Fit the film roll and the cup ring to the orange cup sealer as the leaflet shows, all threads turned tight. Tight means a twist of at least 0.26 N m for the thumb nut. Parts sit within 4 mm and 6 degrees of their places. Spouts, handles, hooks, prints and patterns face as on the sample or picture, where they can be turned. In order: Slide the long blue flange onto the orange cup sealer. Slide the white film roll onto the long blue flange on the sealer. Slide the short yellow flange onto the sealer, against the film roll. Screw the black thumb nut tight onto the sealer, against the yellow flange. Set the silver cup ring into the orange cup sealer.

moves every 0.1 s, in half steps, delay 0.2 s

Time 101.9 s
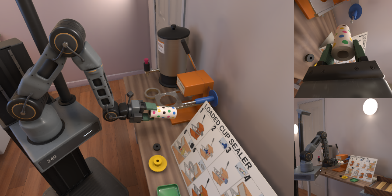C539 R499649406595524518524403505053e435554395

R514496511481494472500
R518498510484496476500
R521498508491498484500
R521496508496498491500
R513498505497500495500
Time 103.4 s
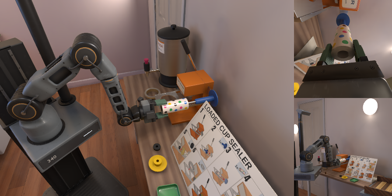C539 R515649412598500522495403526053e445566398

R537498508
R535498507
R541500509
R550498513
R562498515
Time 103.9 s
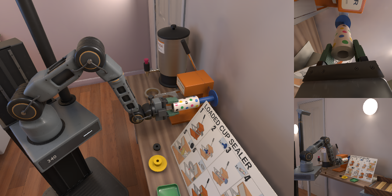C539 R527649415598500522495403526053e447570398

R567500514
R557498512
R541498509
R525498505
R516498503
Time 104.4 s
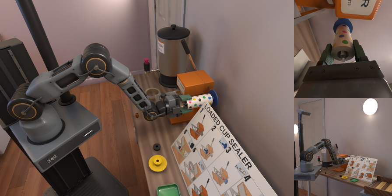C539 R543649418598500522495403526053e450577399

hold
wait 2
R500498500
R500500500500500500516
hold
hold
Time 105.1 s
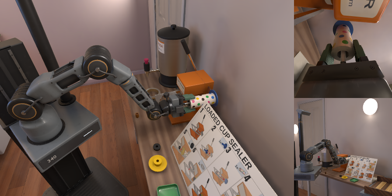C539 R546649419598500522495403526053e451579400

hold
R500500500
hold
hold
hold
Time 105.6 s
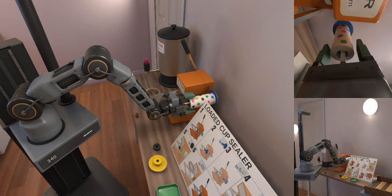C539 R546649419598500522495403526069e451579400

hold
R480500496
R459500489
R440500485
R426502481500500502500
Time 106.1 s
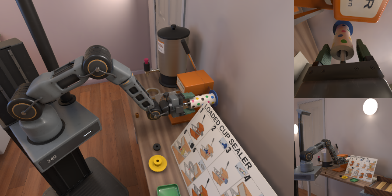C539 R545649419598500522495403526069e450578400

R418510471498502508500
R414518462494504517500
R421526457490506527500
R429528459489506532500
R436526462489504534500
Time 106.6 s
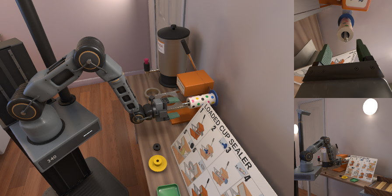C539 R525651412598507520501404527069e446568397

R438526463488504536500
R440524463490506537500
R440522463490506537500
R441518461490506537500
R441512459490506537500
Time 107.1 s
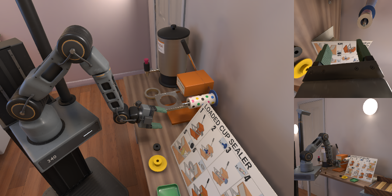C539 R507658402591539513533413536069e438557393

R446502456490506537500
R454490454493506535489
R468474457495508536500
R484464460495508534500
R503462458495508534500
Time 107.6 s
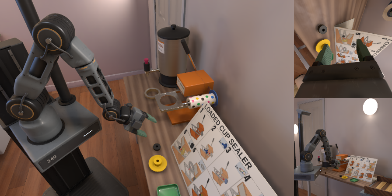C539 R492660390573568504561432540069e427546388

R516472450497508536500
R526492446499508536500
R529514449499508536500
R528534455500506539500
R525548460502504539500
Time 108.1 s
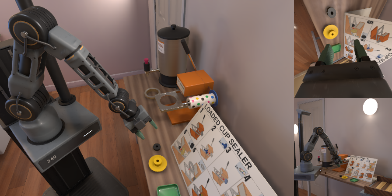C539 R493653378547588497583457536058e419541383

R519560469502502537500
R513570476503502535500
R508582483504500531500
R504588489505500526500
R501574496503500515500
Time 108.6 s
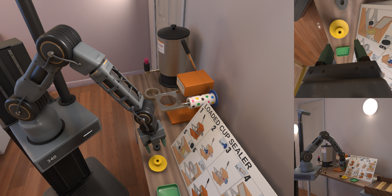C539 R499666368513599498594488533058e436555378

R500552500501500506500
R500526500
hold
hold
hold
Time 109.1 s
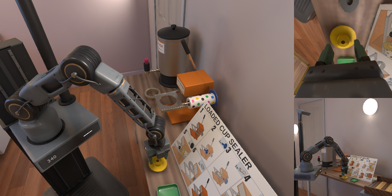C539 R500683367500600500594500533058e446568376

hold
R500510502
R500522502
R500530502
R500532500500500500483
R500526500
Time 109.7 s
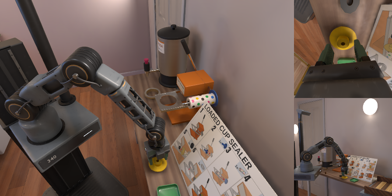C539 R500685367500600500594500533058e447570376

R500520500
R500510500
hold
hold
R498500500500500500489
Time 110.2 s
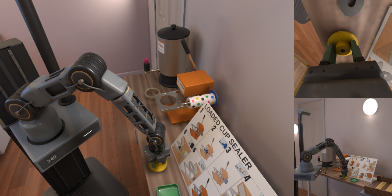C539 R500691367500600500594500533041e449574375

hold
R500500500
hold
R500500500500500500495
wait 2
R500480500
R502460502498500498500
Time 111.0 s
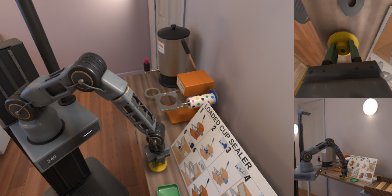C539 R500691367500600500594500533034e449574375

R506448509498500489500
R509448516497500483500
R514454521497500475500
R517460526497502467500
R519466528500504463500
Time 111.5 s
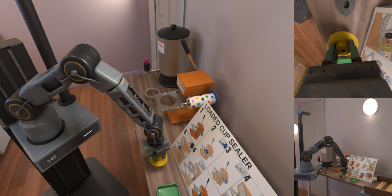C539 R501682369507600499594494533034e445566377

R519470528500504461500
R517472528502502462500
R518474530502502462500
R518476530504502462500
R518476532506502460500
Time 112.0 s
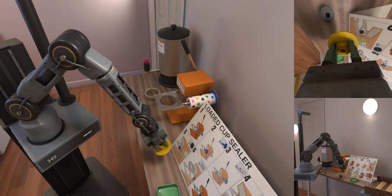C539 R505673377540592497588463531034e438557382

R517476534508500461500
R517476534508500463500
R517476534510500463500
R517476534512500462500
R517478534512498462500
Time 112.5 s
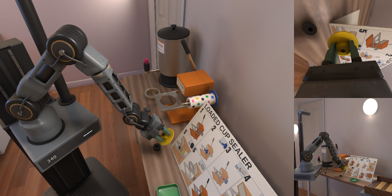C539 R510666385570572501569433527034e437555386

R515478534512498464500
R515478534514498464500
R515476534516498464500
R515476534516496464500
R515476534516494464500
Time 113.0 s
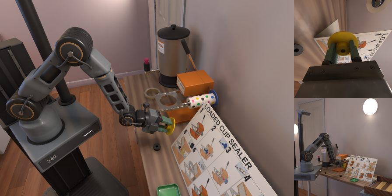C539 R515660395590543508541411518034e440559389

R515476536516494464500
R517476538517494467500
R521474545514492472500
R525472548510490480500
R526476542506494489500
